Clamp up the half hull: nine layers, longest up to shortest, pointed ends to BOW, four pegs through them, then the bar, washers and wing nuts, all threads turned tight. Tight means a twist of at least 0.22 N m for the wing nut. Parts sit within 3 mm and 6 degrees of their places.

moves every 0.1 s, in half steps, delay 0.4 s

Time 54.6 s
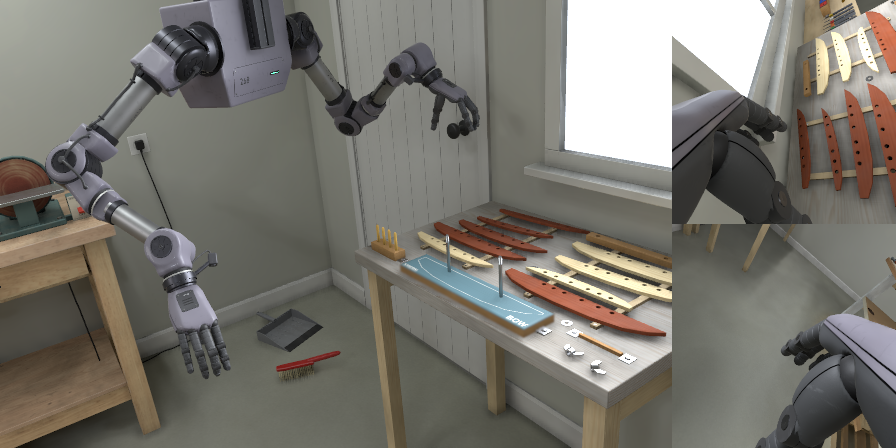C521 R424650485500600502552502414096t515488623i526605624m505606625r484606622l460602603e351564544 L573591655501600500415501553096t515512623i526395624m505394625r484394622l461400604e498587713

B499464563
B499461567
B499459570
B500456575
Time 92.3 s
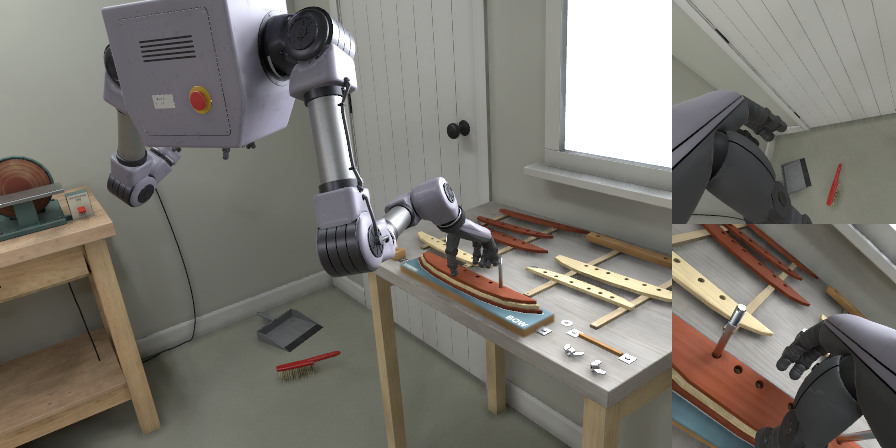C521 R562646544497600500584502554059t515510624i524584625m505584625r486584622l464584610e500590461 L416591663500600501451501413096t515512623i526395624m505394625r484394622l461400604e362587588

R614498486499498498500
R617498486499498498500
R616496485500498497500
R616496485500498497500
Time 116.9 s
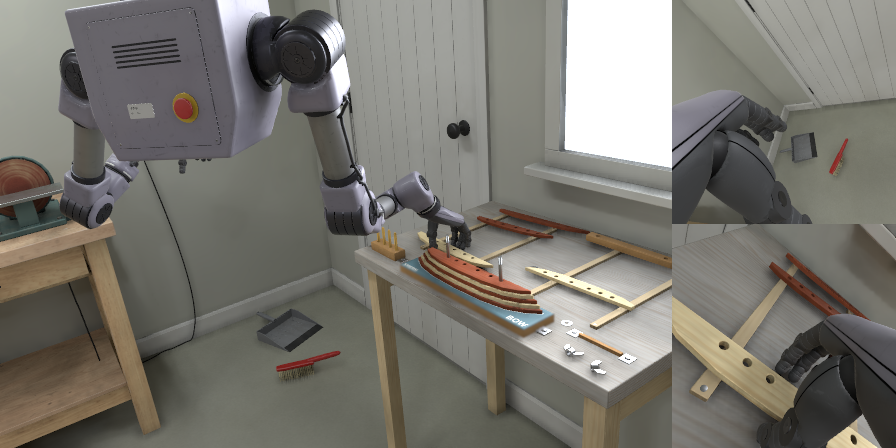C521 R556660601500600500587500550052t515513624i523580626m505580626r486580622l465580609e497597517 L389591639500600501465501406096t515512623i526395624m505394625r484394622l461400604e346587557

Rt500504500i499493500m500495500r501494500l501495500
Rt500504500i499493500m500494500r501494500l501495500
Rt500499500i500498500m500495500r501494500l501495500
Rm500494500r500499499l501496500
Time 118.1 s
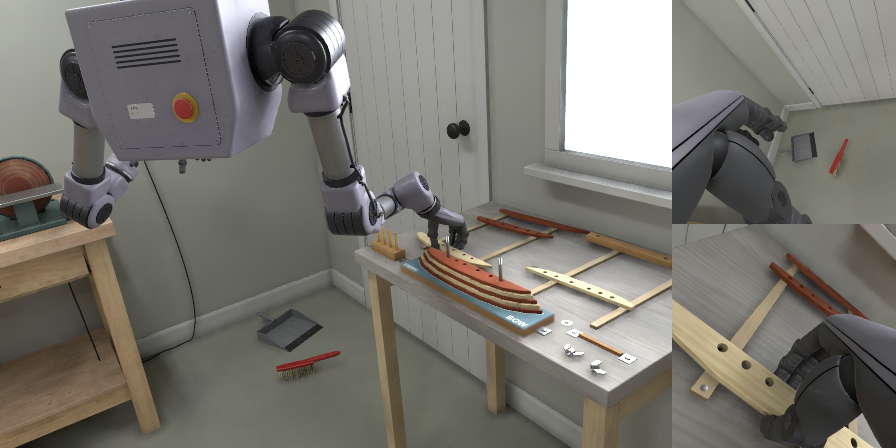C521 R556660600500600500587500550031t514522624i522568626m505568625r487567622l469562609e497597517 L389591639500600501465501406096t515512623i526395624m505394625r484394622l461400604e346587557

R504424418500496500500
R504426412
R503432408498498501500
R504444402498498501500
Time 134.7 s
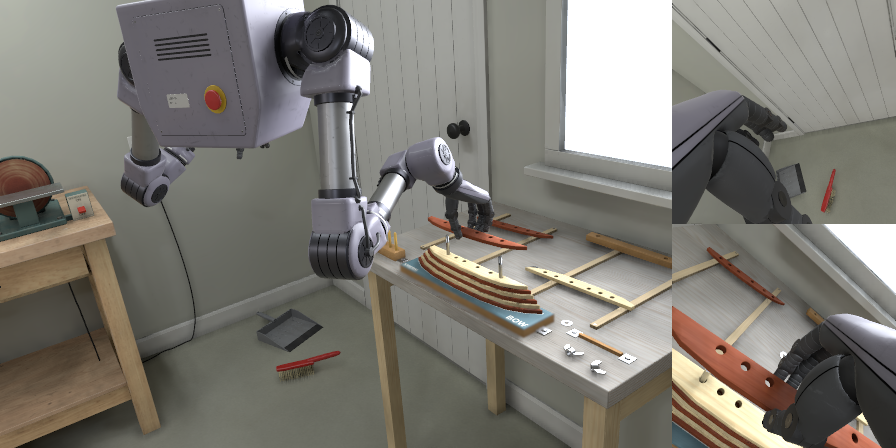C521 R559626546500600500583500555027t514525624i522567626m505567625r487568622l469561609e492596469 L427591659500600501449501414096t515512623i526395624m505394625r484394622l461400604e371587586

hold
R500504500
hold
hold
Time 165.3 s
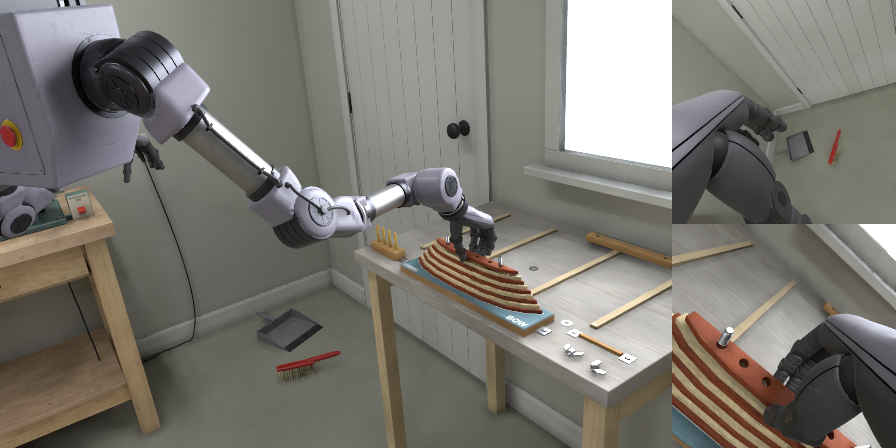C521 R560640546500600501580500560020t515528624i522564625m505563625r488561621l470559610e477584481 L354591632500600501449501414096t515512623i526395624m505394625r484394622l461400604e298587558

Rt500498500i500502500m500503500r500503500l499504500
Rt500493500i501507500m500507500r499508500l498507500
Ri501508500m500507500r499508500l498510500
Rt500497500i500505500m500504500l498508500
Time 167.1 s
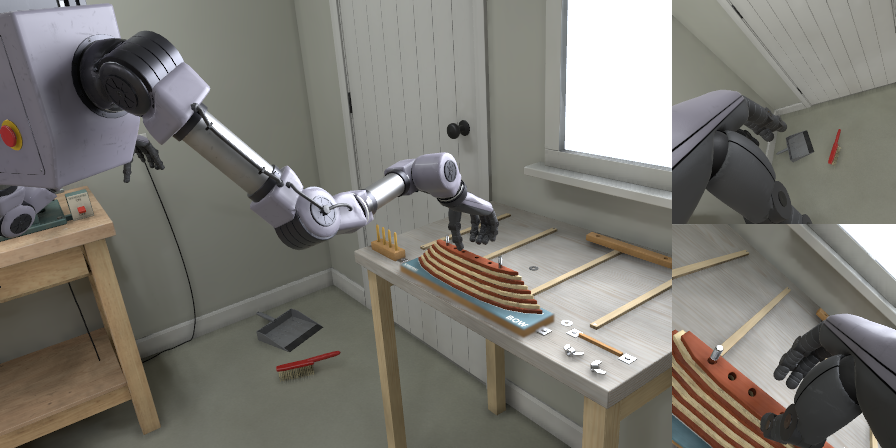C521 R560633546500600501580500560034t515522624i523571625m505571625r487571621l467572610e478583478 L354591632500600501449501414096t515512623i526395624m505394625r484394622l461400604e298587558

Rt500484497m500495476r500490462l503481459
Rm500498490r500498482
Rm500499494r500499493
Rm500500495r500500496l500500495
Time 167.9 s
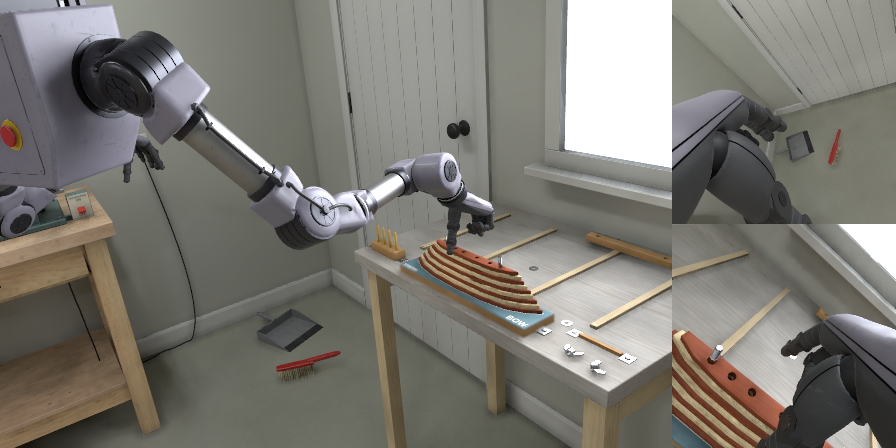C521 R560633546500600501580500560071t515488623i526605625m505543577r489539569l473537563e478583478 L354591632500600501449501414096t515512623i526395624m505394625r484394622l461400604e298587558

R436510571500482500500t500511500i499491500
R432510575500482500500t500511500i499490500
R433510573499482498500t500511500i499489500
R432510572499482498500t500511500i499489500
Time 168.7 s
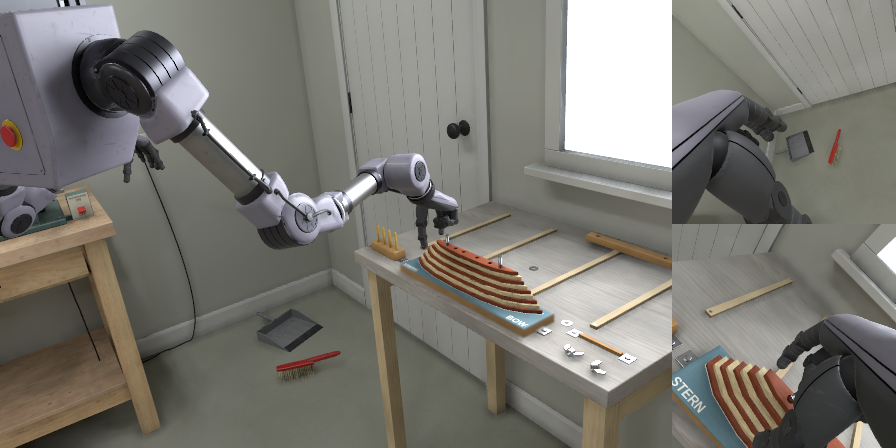C521 R540636567500600500568499573039t515509625i524583626m505544574r489540566l473538559e466588492 L354591632500600501449501414096t515512623i526395624m505394625r484394622l461400604e298587558

R472504530500492500500t500508500i500494500
R490502513t500503499i499493498
Rt501517495i498479493m500500498r500500498l500500499
Rt500501500i500499500m500500501r500500499l500500501
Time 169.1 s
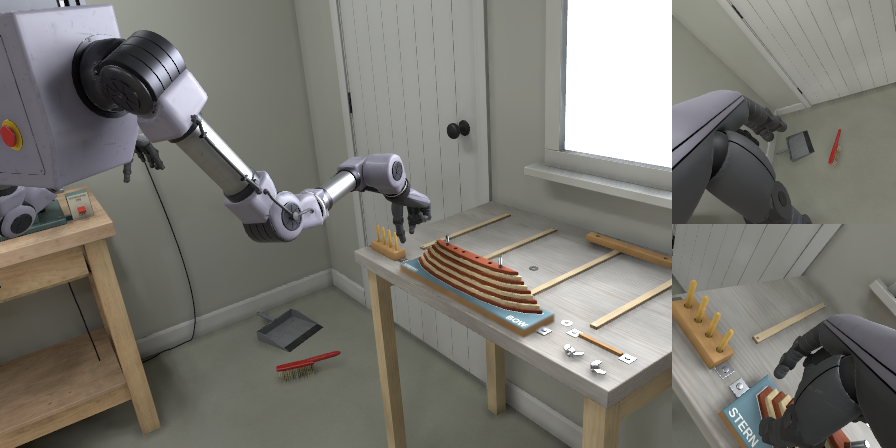C521 R527637580500600500559500581021t515521625i523570626m505544574r489540566l473538559e458588502 L354591632500600501449501414096t515512623i526395624m505394625r484394622l461400604e298587558

Rt500504499i500499500m500499500l500499500
Rt499493502i501510503m500500501r500500501l500500501 B502502498
Rt500498501 B508511493
B517523486
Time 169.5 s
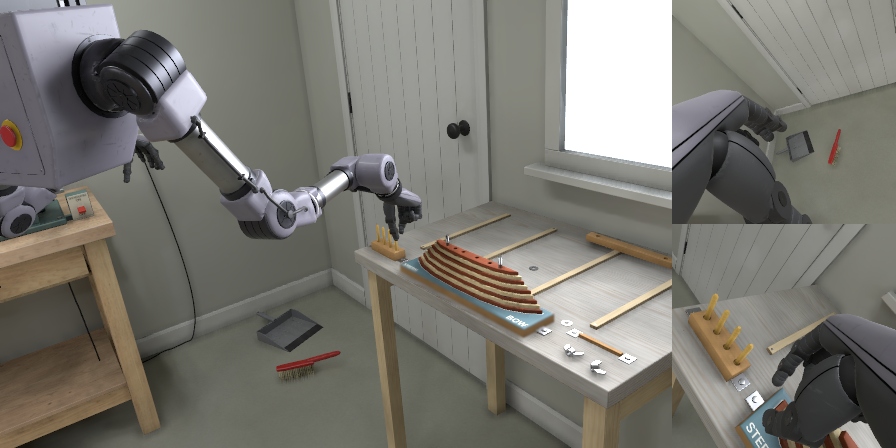C521 R525638583500600500557500582002t516532622i521555622m505544573r489540565l473538559e458588503 L354591632500600501449501414096t515512623i526395624m505394625r484394622l461400604e298587558

B526534478
B533542472
B537547469
B538548469
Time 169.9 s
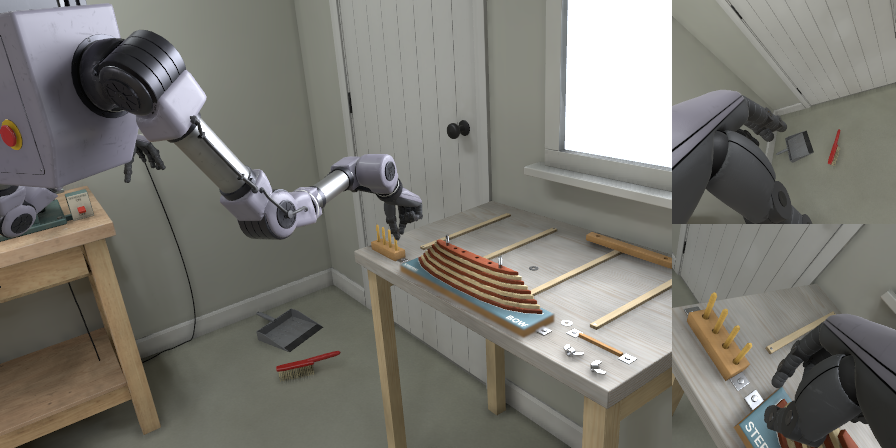C521 R525638583500600500558500581010t515528624i522564625m505544574r489540566l473538560e456588506 L355591635500600501448501415096t515512623i526395624m505394625r484394622l461400604e297587564

B537547469
B532541473
B525532479
B517522485
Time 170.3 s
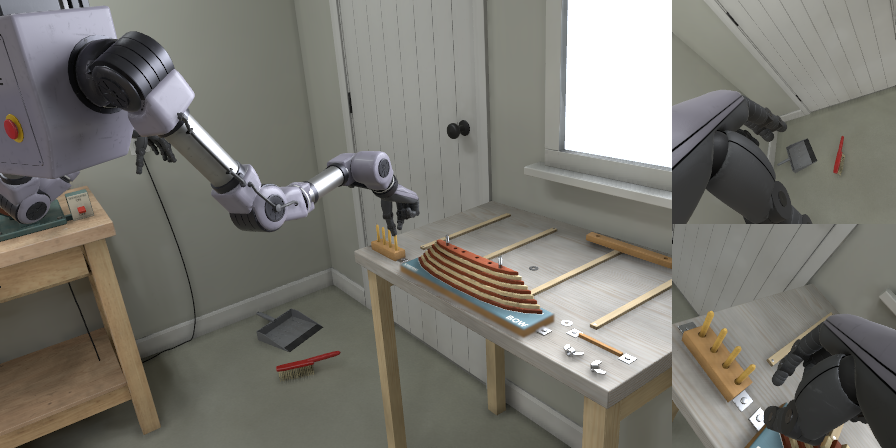C521 R524638592500600500564500577011t515529624i522565625m505544574r489540566l473538560e449588521 L358591657500600501441501419096t515512623i526395624m505394625r484394622l461400604e296588593

B508510493
hold
hold
hold
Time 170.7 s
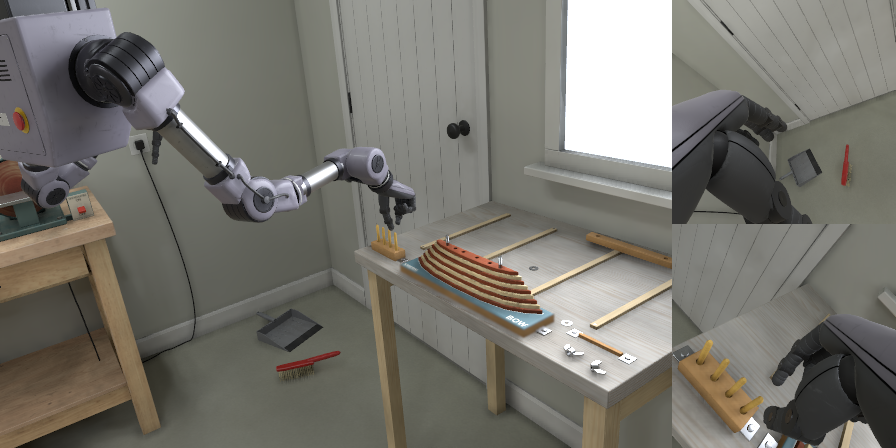C521 R524638600500600500570500572011t515529624i522565625m505544574r489540566l473538560e444588533 L363591677500600501435501424096t515512623i526395624m505394625r484394622l461400604e296587615

hold
hold
hold
R496520498
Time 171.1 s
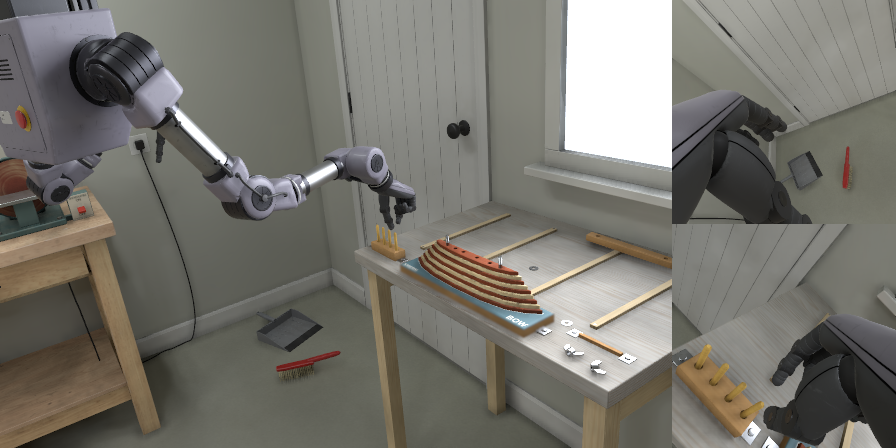C521 R524638600500600500570500571011t515529624i522565625m505544574r489540566l473538560e444588533 L364591678500600501435501424096t515512623i526395624m505394625r484394622l461400604e296587615

R493538498
R492544496
R499534498
R502520499
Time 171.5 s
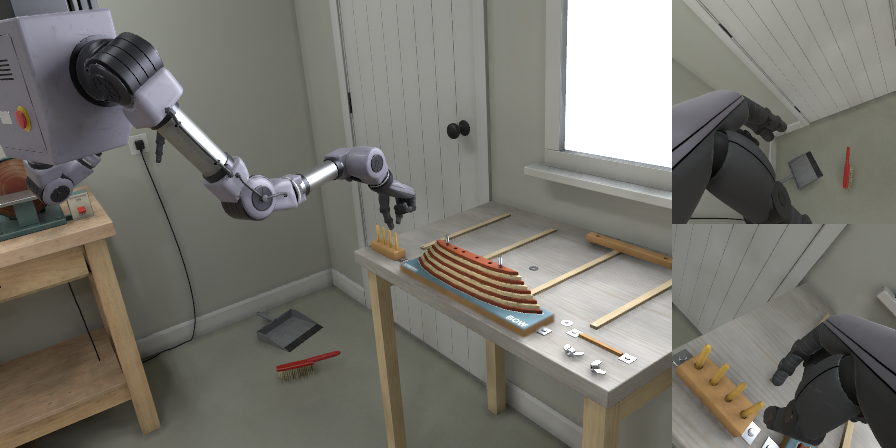C521 R524639601500600500570500571011t515529624i522565625m505544574r489540566l473538560e444588533 L364591678500600501435501424096t515512623i526395624m505394625r484394622l461400604e296587615

hold
hold
Rt500502500
Rt500505500i500497500
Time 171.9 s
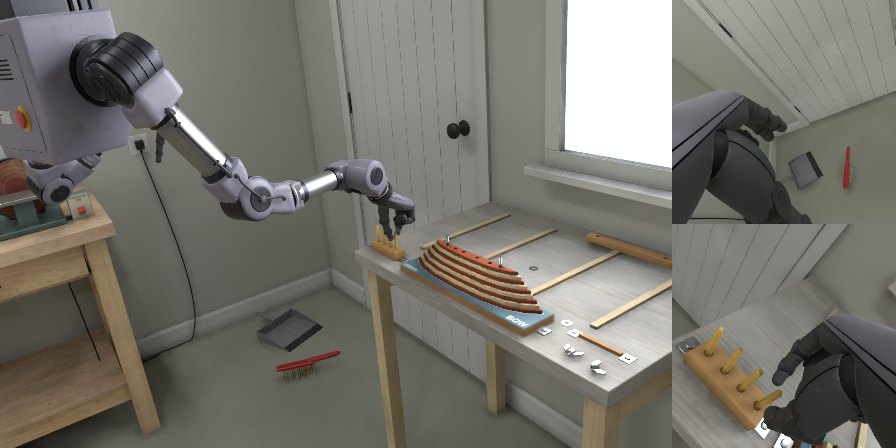C521 R523646600500600500570500571011t515529624i522565625m505544574r489540566l473538560e443588534 L364591678500600501435501424096t515512623i526395624m505394625r484394622l461400604e296587615

Rt500505500
Rt500504500i500496500
Rt500504500i500496500
Rt500504500
Rt500504500i500496500
Rt500504500i500496500
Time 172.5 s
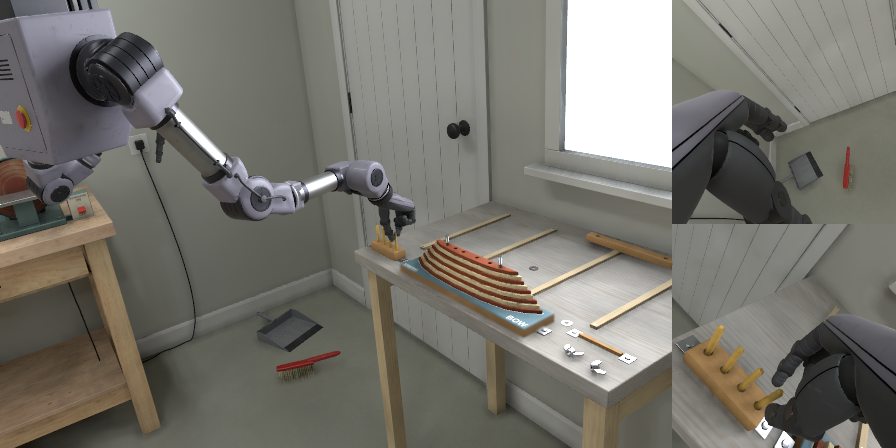C521 R523646600500600500570500571005t515533624i522562625m505544574r489540566l473538560e443588534 L364591678500600501435501424096t515512623i526395624m505394625r484394622l461400604e296587615

Rt500504500i500496500
Rt500501500i500499500
Rt501505498i500495498m500500499r500500499l500500499
Rt501509496i499491496m500500497r500500497l500500497
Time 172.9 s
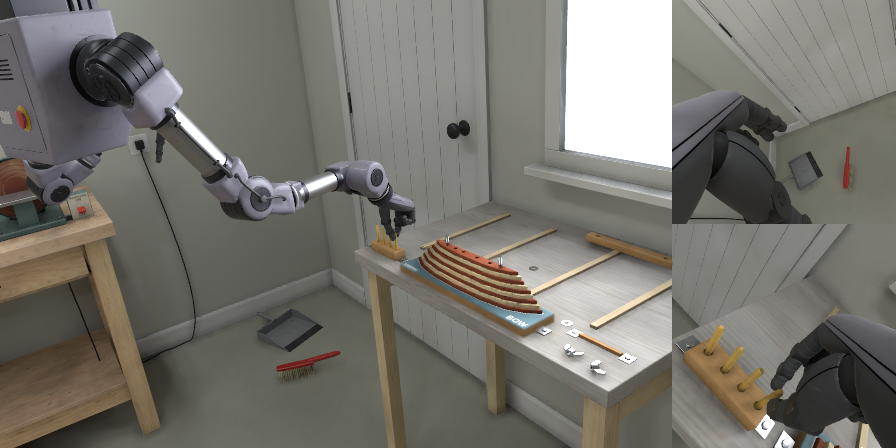C521 R523646600500600500570500571000t515537624i521558625m505544574r489540566l473538560e443588534 L364591678500600501435501424096t515512623i526395624m505394625r484394622l461400604e296587615

R500496500t501511496i499490496
R500474500i499490496m500500497r500500497
R500450500m500500497r500500497l500500498
R503432498t503510497m500500497l500500498
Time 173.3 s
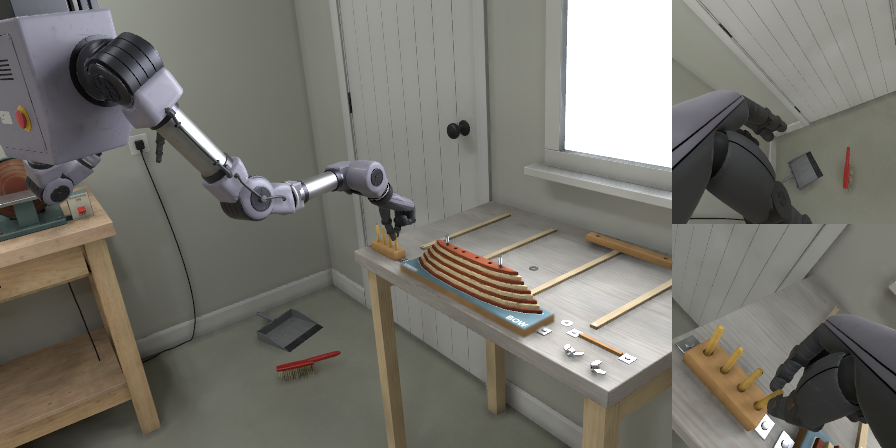C521 R523646600500600500570500571000t515538624i521557625m505544574r489540566l473538559e443588534 L364591678500600501435501424096t515512623i526395624m505394625r484394622l461400604e296587615

R507428489m500500497r500500497l500500498
R525432464m500500497l500500498
R544442437m500500497r500501497l500501498
R559448417
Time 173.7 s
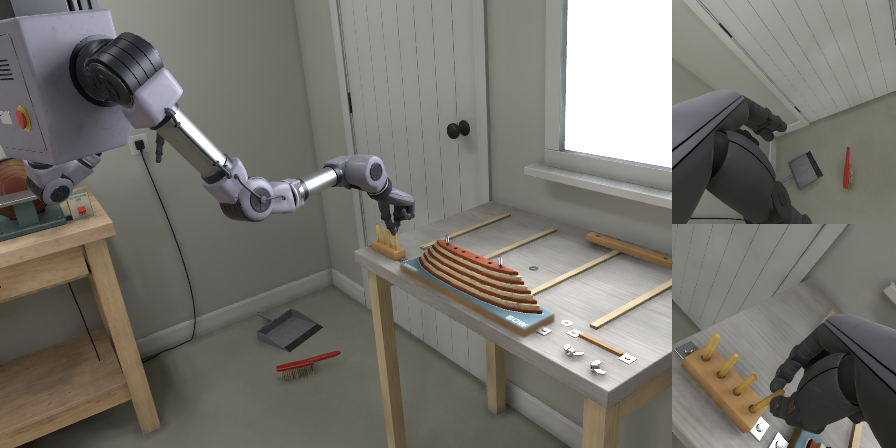C521 R523639600500600500570500571000t513540624i521556625m505544570r489540562l473538556e443588532 L364591678500600501435501424096t515512623i526395624m505394625r484394622l461400604e296587615

R562448415t504510497m500500497r500501498l500501498
R562450415
R561452413m500501498r500501498l500501498
R563460412
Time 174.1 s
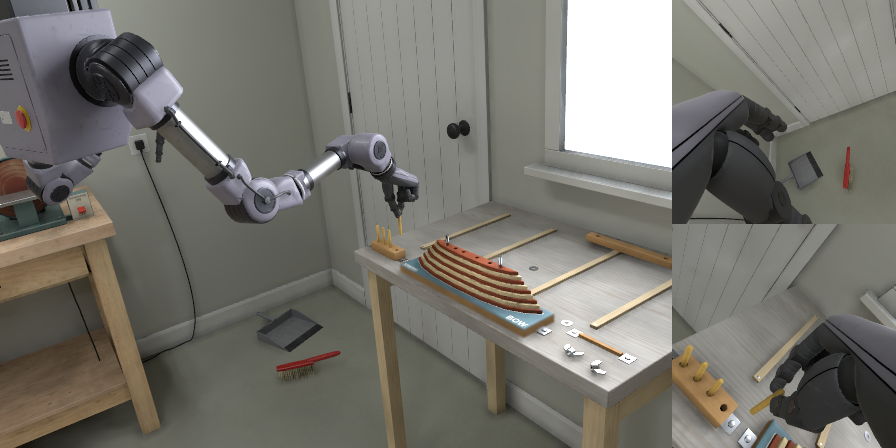C521 R529626591500600500570500571000t514540624i521556625m505544566r488541558l473538554e451587523 L364591678500600501435501424096t515512623i526395624m505394625r484394622l461400604e296587615

R564472411
R564494413
R556516422
R532536454
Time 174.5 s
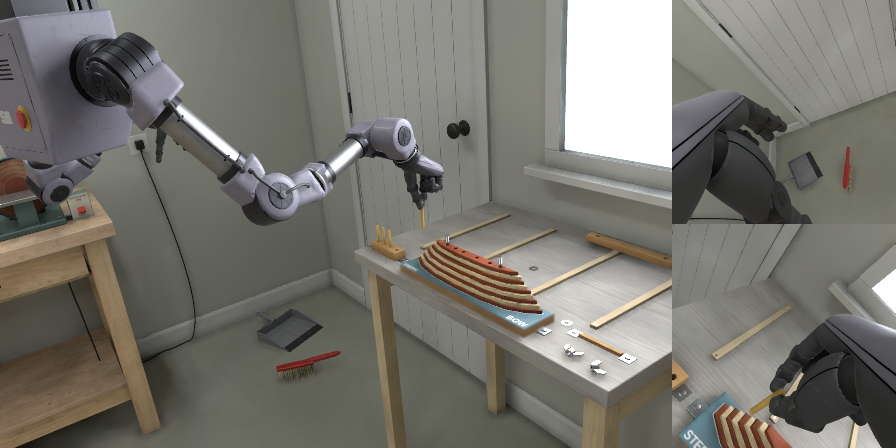C521 R543616573500600500570500571000t514540624i521556625m505544563r488542556l472539552e462581508 L364591678501600501435501424096t515512623i526395624m505394625r484394622l461400604e296587615

R510546484
R498534501
R498514501
hold
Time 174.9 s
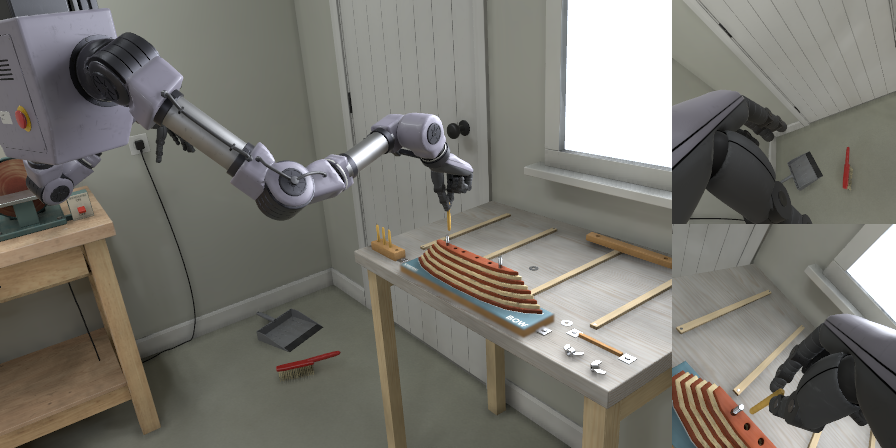C521 R555616556500600500570500571000t514540624i521556625m505545563r488542556l472540551e468575499 L364591678500600501435501424096t515512623i526395624m505394625r484394622l461400604e296587615

hold
R498508501503500498500
R496518501506500498500
R496524498506500498500
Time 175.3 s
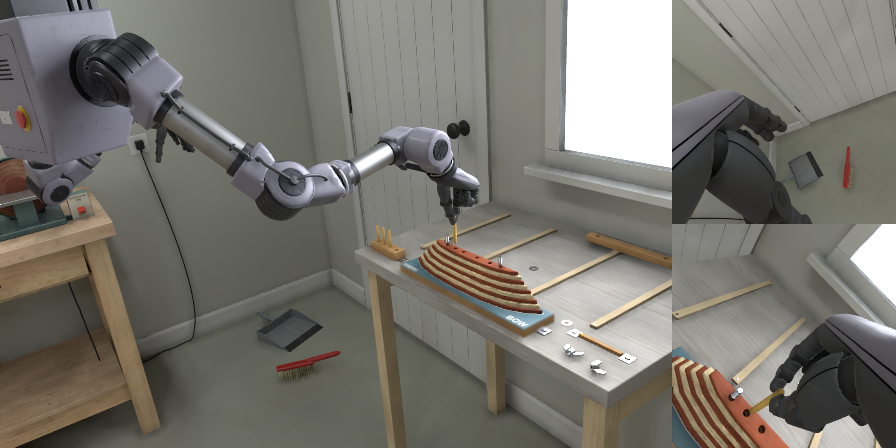C521 R555622556500600500570500571000t514540624i521556625m505545563r488542556l472540551e468576500 L364591678500600501435501424096t515512623i526395624m505394625r484394622l461400604e296587615

R499522498
R501520502
R500520503
hold
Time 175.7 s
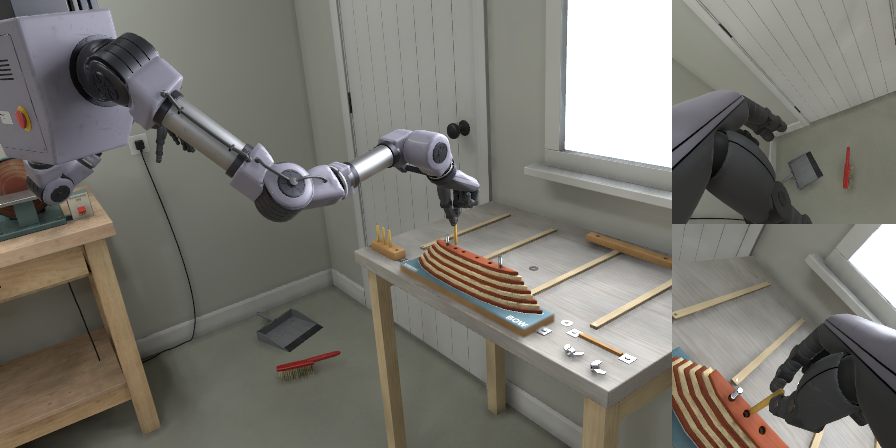C521 R555624556501600502570498571000t514540624i521556625m505545563r488542556l472540551e466577499 L364591678500600501435501424096t515512623i526395624m505394625r484394622l461400604e296587615

Rt505510497i499490496r500501500l500501500
R499504498
hold
Rt503508497i499492497
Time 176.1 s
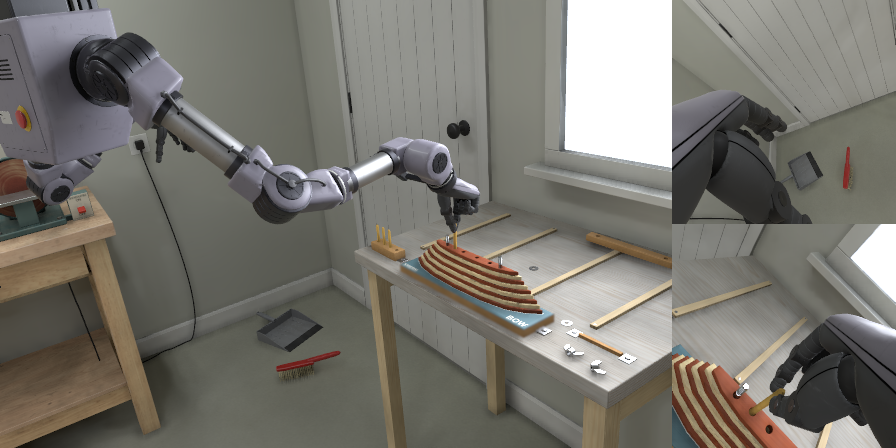C521 R555627556502600503570497571000t514540624i521556625m505545563r488542556l472540551e466578500 L364591678500600501435501424096t515512623i526395624m505394625r484394622l461400604e296587615

Rt501503499i500497499
Rt499500500i500501500
Rt500499500
Rt500499500i500501500
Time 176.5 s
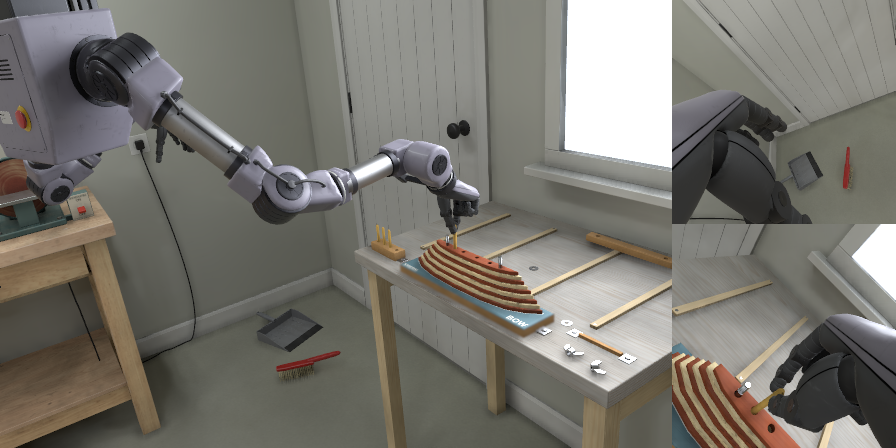C521 R555628556502600503570497571000t515539624i521556625m505545563r488543556l472541551e466578500 L364591678500600501435501424096t515512623i526395624m505394625r484394622l461400604e296587615

Rt500499500
Rt500497500i500503500
Rt501493500i501507500m500499503r500498503l500499502
Rt501493500i501506500m500499507r500499505l501498505
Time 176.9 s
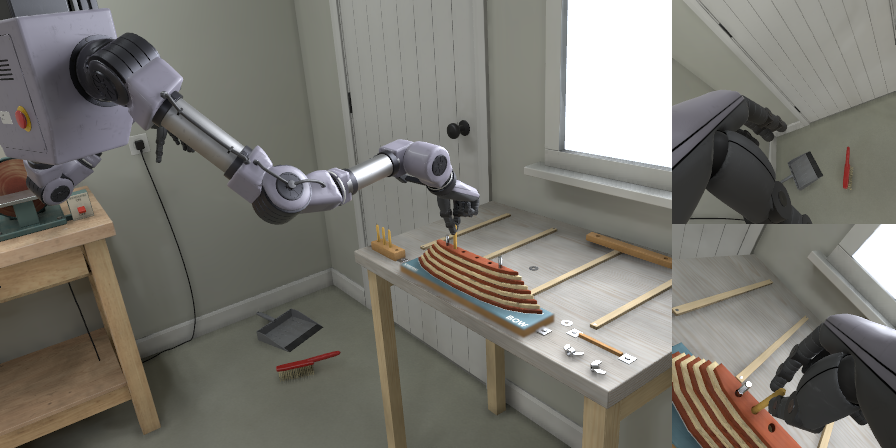C521 R555628556502600503570497571000t514538624i521558625m505545563r488543556l472541551e466578500 L364591678500600501435501424096t515512623i526395624m505394625r484394622l461400604e296587615

R500500500t500494500i500503500m500498507r500499505l501498506
R500498500m500500506r500499506l500498505
R500486500m500500505r500499505l500499503
R500474500r500499504l500500502
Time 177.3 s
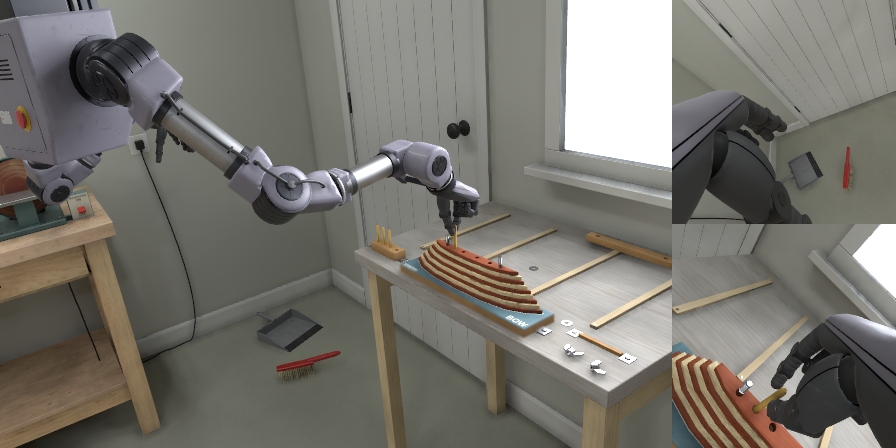C521 R555628556502600503570497571006t515532624i522563625m505544566r488542558l472539553e466578500 L364591678500600501435501424096t515512623i526395624m505394625r484394622l461400604e296587615

R498472494
R494480489r500499501l500500501
R494488492
hold
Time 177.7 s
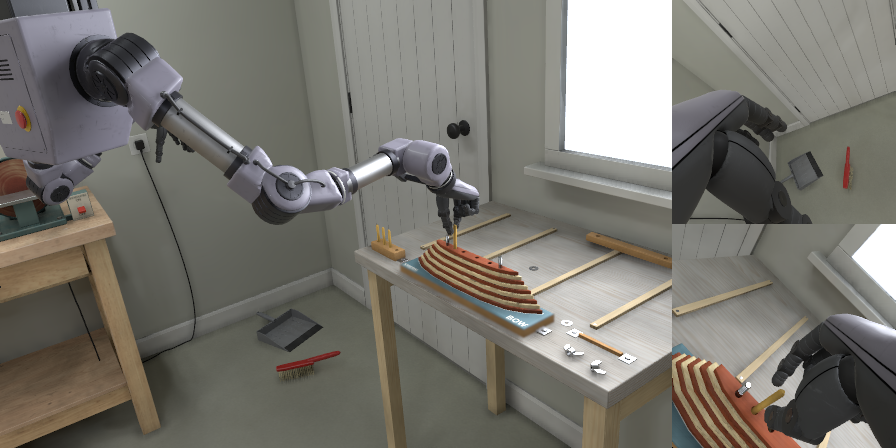C521 R555625556502600503570497571009t515529624i522564625m505543573r489541565l473538558e466578499 L364591678500600501435501424096t515512623i526395624m505394625r484394622l461400604e296587615

hold
hold
hold
hold
